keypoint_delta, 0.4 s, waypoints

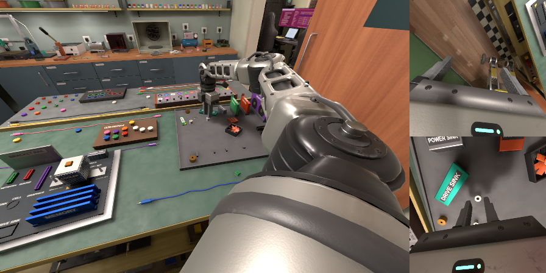R 14 389 643, 0 100 0, 55 0 -83, 28. L -499 121 -204, 0 100 0, 57 0 82, 110. Base. Head -55 40. Camera 439, 0 64 77, 100 0 0

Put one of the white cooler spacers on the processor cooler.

R500525500 L500500500
